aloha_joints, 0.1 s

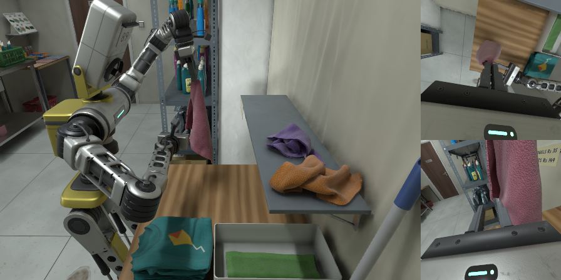R joints 75 41 -97 133 -10 -13 -99, 315 90 1082, 17 98 -11, 99 -17 0, 28. L joints 144 34 -98 96 -54 101 64, 370 126 1295, 21 0 -98, 0 -100 0, 4. Torso joints 444. Base. Camera 462 -931 1559, -3 89 -45, 100 3 -1
[2.508, 0.589, -1.716, 1.684, -0.938, 1.764, 1.114, 0.04, 1.304, 0.711, -1.686, 2.320, -0.172, -0.235, -1.722, 0.26, 0.444, 0.000, 0.000, 0.000]

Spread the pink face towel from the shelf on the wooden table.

[2.508, 0.588, -1.716, 1.683, -0.938, 1.764, 1.117, 0.02, 1.313, 0.665, -1.686, 2.296, -0.166, -0.257, -1.717, 0.26, 0.444, 0.000, 0.000, 0.000]
